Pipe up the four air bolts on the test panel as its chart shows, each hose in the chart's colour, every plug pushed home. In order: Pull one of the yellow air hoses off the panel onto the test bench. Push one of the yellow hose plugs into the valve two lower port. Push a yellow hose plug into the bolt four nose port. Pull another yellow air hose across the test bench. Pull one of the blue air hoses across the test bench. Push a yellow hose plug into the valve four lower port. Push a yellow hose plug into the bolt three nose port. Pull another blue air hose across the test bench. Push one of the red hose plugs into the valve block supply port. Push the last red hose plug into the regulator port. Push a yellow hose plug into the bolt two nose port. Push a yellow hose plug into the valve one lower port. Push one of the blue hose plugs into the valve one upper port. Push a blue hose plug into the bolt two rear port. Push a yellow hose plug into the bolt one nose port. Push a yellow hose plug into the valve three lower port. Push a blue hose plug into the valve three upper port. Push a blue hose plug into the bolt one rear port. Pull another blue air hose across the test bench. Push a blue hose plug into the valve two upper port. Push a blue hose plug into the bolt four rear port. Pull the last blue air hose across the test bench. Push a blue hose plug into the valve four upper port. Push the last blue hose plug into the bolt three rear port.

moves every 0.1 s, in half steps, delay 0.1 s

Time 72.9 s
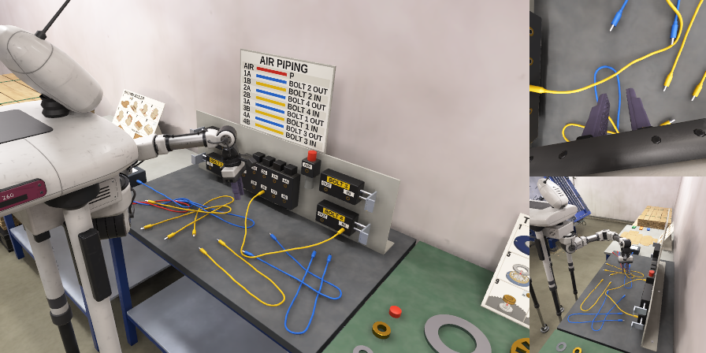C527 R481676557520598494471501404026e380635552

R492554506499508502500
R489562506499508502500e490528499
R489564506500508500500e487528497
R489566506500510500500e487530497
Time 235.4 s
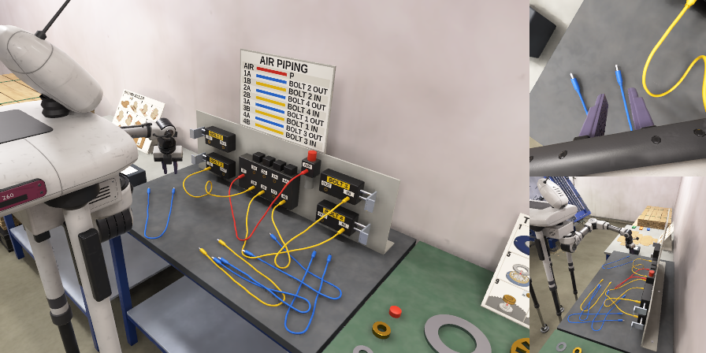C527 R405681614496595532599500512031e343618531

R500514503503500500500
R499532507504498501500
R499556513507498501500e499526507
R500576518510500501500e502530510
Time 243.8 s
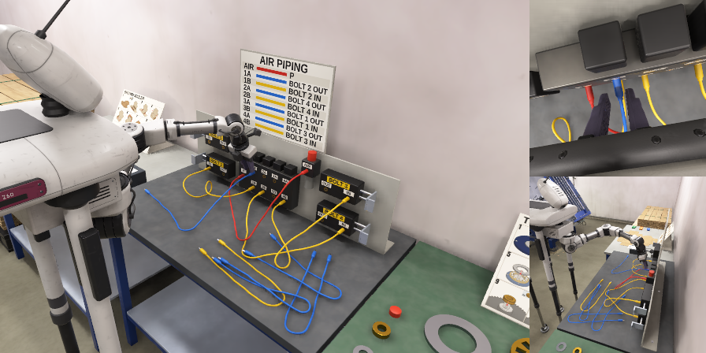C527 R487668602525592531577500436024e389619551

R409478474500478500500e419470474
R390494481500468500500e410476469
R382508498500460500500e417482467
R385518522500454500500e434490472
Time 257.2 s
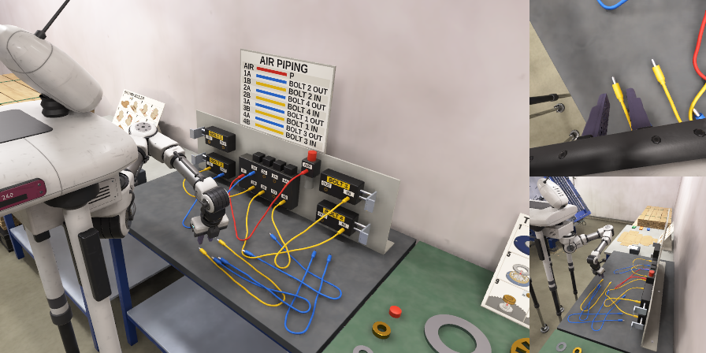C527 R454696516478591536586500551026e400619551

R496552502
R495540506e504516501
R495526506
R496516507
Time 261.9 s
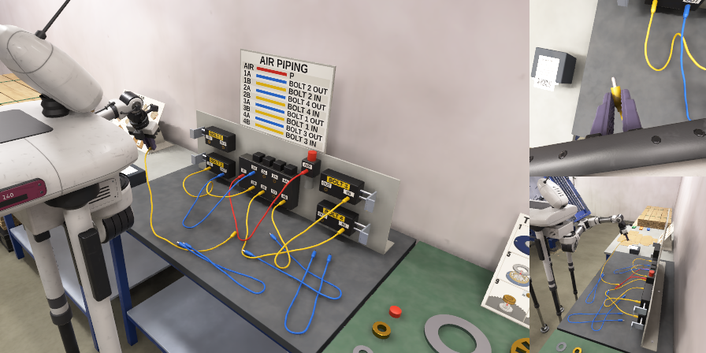C527 R391651610514591540594500466012e329622518

R583510575500534500500e573510574
R589522575502526501500e582516574
R591530572503520500500e587516571
R590530570503516500500e589510559
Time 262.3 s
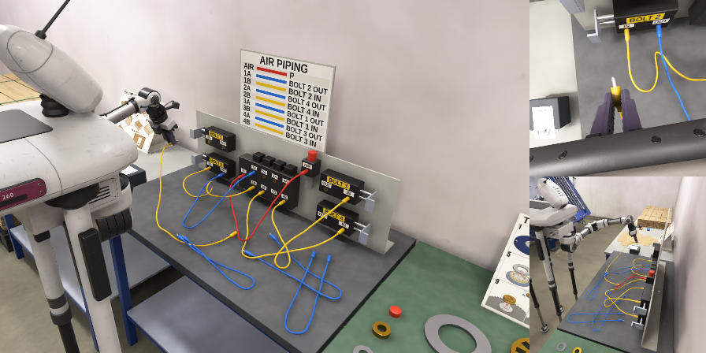C527 R409652626524591534582500443012e345625535

R581526568502512501500
R566520561502508501500
R550516552
R531510535
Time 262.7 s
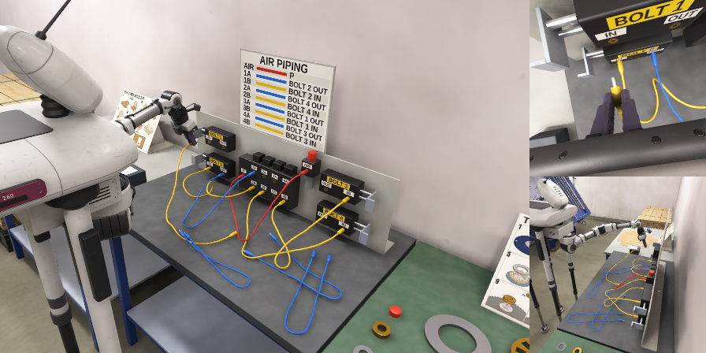C527 R427658640527591531576500435012e365627546

R515506519
R505504510
R500502503
hold
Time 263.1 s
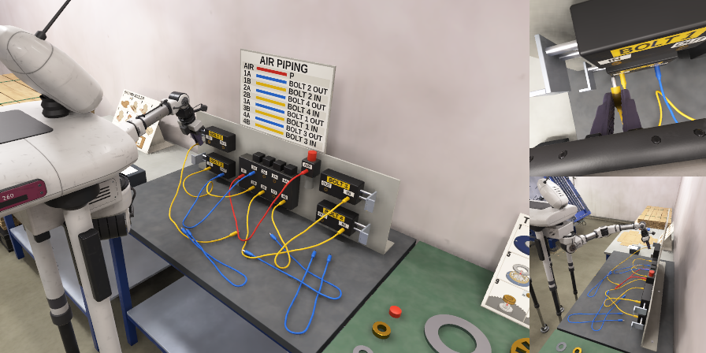C527 R432660645527591532576500435012e373628549

hold
hold
hold
R507502501
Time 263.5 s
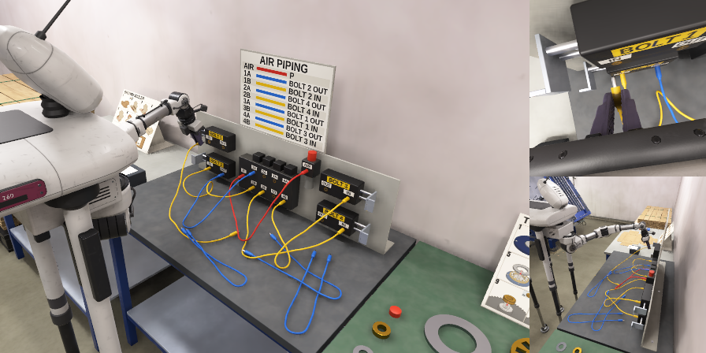C527 R431660645527591532576500435012e373628549

R516502503
R522504508
R522504511
R518502513
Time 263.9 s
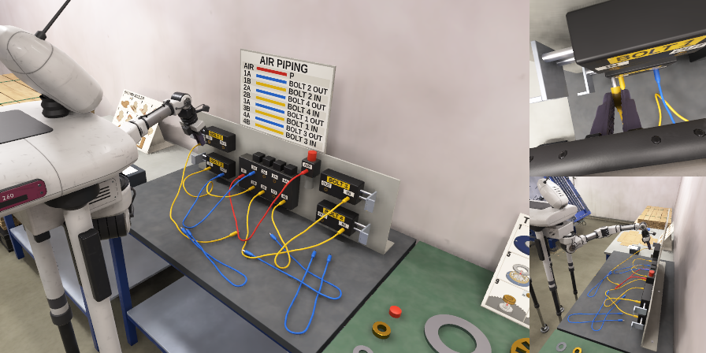C527 R434660646527591532576500435012e376628550

R515500513
R511498512
R509498511
R508498509
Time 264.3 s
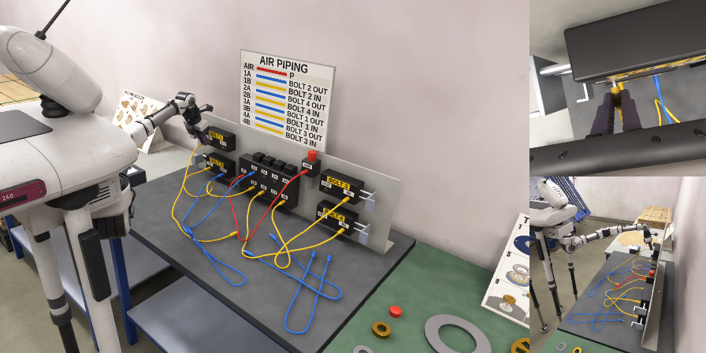C527 R437661648527591531576500435012e381628551

hold
hold
R505498507
R508498509
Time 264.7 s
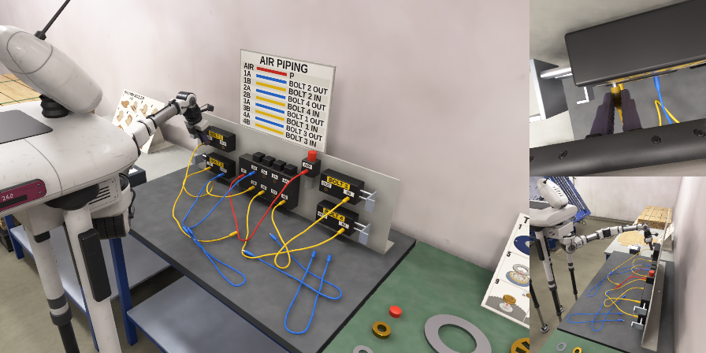C527 R438661649527591531576500435012e383628552

R512498513
R515498516
R515500519
hold
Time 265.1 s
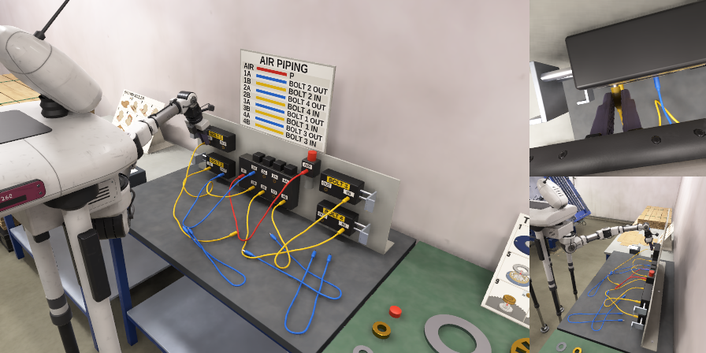C527 R438661650526592530576500435012e386628552

hold
R508498509e491494495
R505498504
R500498500
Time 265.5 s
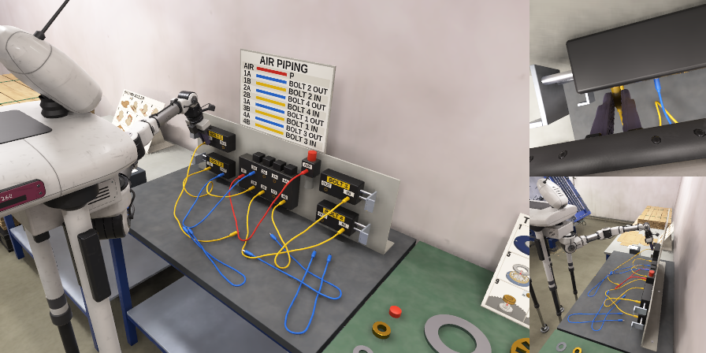C527 R438661650526592530576500435012e386627552

R497498497
R498498496
hold
hold
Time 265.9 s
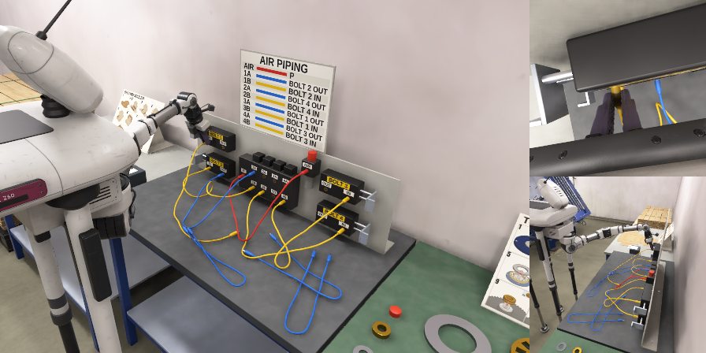C527 R438661650527591532576500435012e383627552

R498498496500502500511
hold
hold
hold
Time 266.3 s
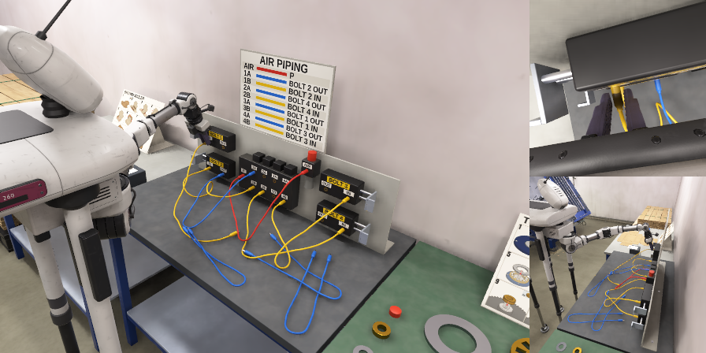C527 R438661650528590533576501435023e382628552

hold
R497492497
R494478492
R487462481
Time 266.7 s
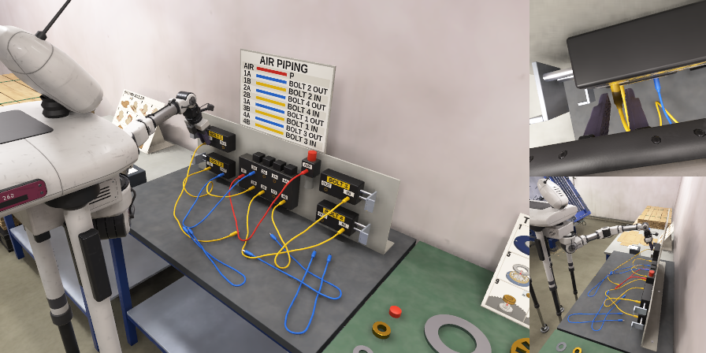C527 R438659649528590532576500435023e382627551

R483456464
R483462437
R488478410e409488468
R500498391498502499500e405494462
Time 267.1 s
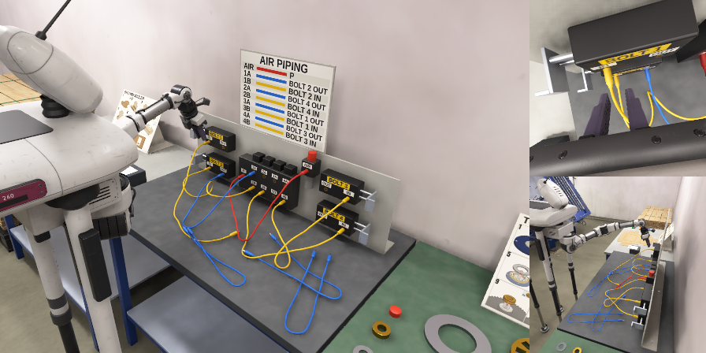C527 R435651639527590533576501435023e372624548

R513514381e418502463
R536524386497504500500e444508473
R556528393497504500500e471508485
R566526393497504500500e490498494
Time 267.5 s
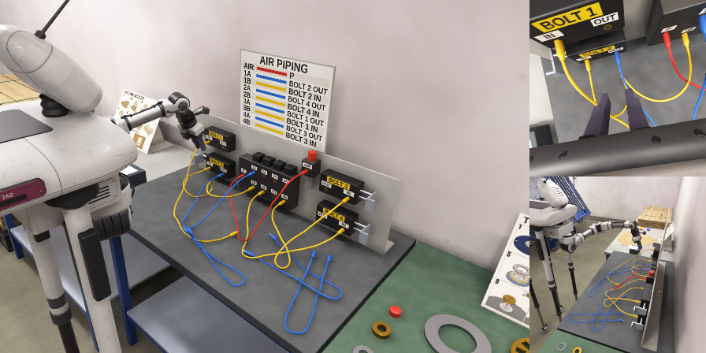C527 R441655611528590532574501433023e354624540

R566524391498504499500e494496495
R557520386498504499500e494494495
R547520379e494494495
R541518377498504499500e495496496
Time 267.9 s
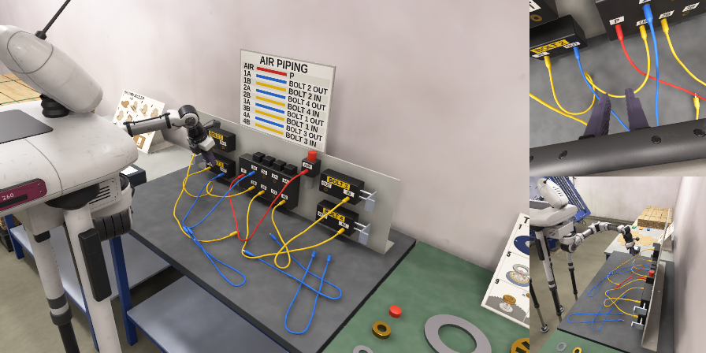C527 R452659590529590531573500432023e353623539

R540518375e501492498
R541520377499504502500e512486505
R543520375499504502500e525484511
R541520377498504499500e534484513
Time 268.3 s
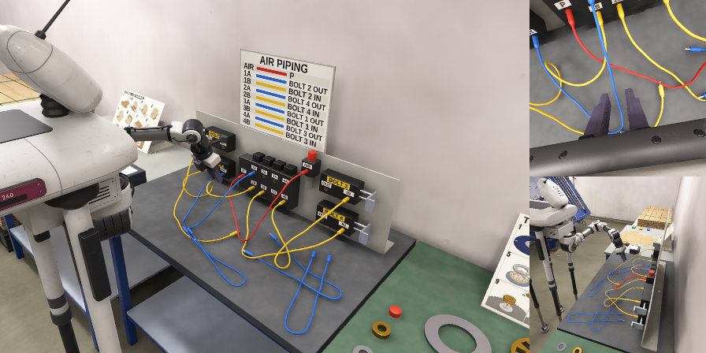C527 R461663563529590531571501430023e353621539

R539522383498504499500e541484517
R536530407e545490521
R533538438e545498521
R523538470
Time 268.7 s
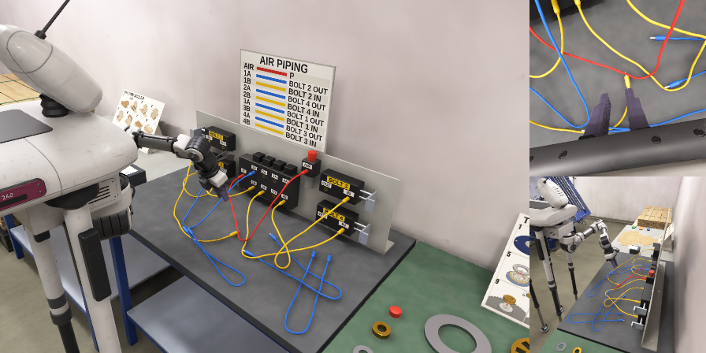C527 R469670540530590530570500429023e363617543

R514530493
R506516502
hold
hold
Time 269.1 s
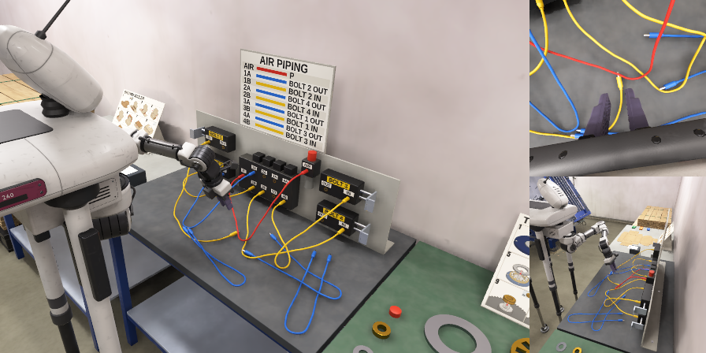C527 R471674539531590530570500429023e366619545

hold
R489502506500502500500
R477512514
R479536518
R490564521e486530501
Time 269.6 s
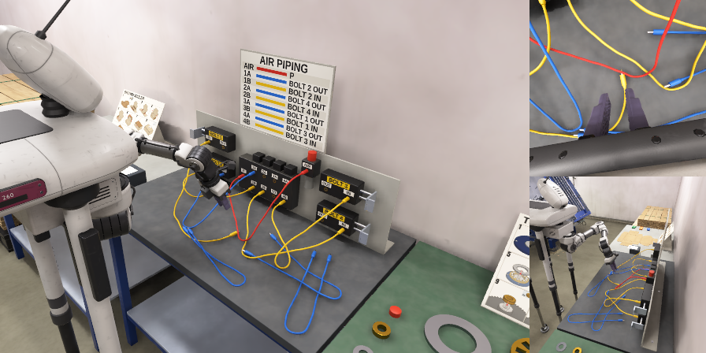C527 R468678542531590529569500428023e361622544

R503586518
R510594516
R514592512
R516584506e525544514
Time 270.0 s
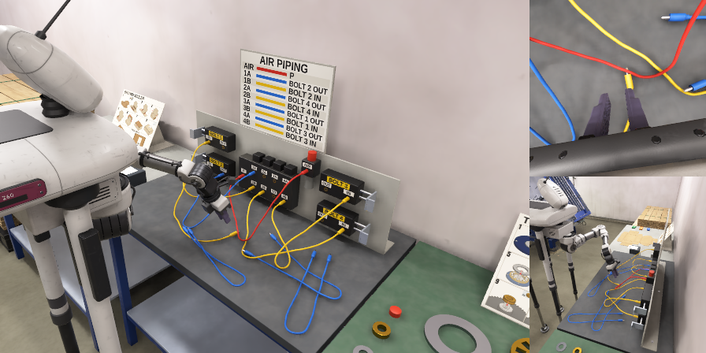C527 R469695545531591529569500428023e362630546

R521558494
R523530486
R520516486
R515516492
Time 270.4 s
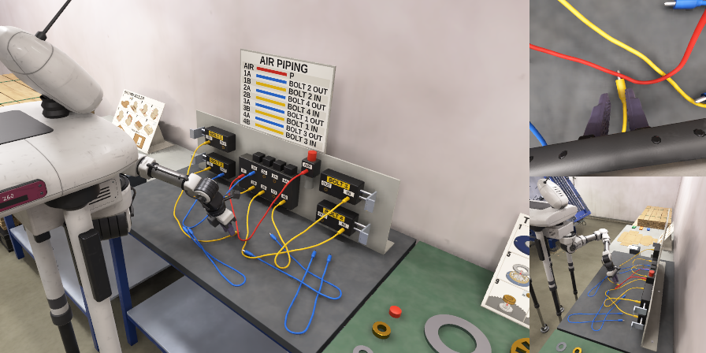C527 R474706544531591529569500428023e370638549

R511514499
R506512502499502502500
R503508503
R500504500500500500500
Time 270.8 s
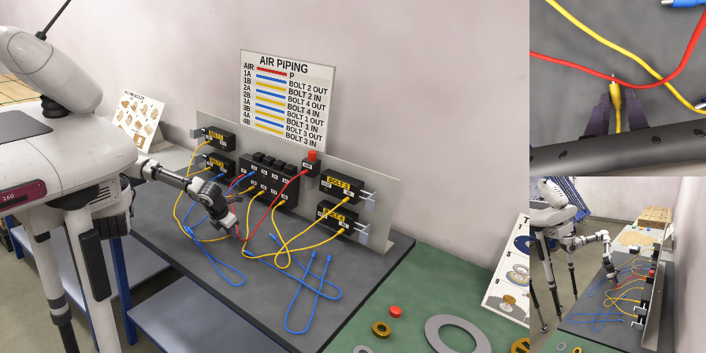C527 R476708544530591529569500427023e371639550

hold
R500504500500500500477
hold
hold
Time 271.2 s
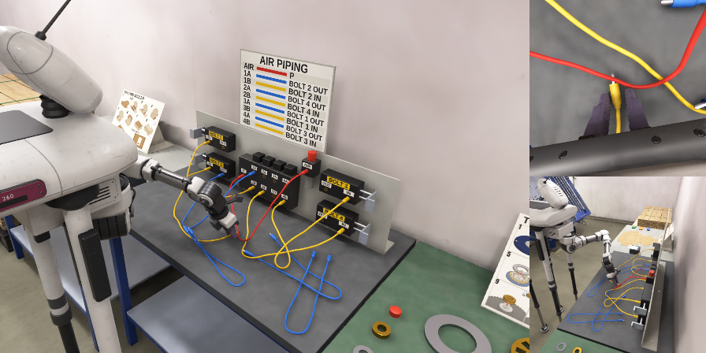C527 R476708544531591529569500428023e371640550

hold
hold
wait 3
R497494497
R492482493
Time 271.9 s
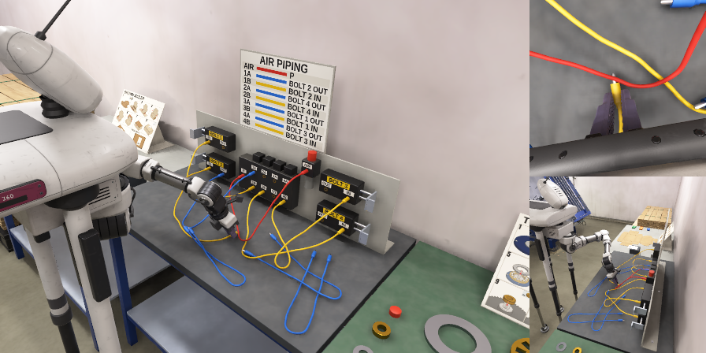C527 R476708544531591529569500428012e371640550

R489460485
R486442480500498500500e486460495
R489426485e490450494
R498416496500496500500e498448493
